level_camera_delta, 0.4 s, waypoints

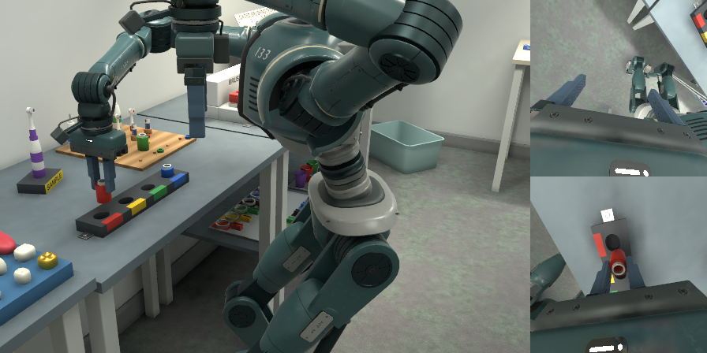R -335 494 1070, 0 100 0, -91 0 42, 27. L -92 243 767, 0 100 0, -8 0 100, 110. Base. Camera 1381, 1 40 92, 100 -1 0

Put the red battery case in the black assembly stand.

R497513476500503500495 L500500500500500500500 B501500500
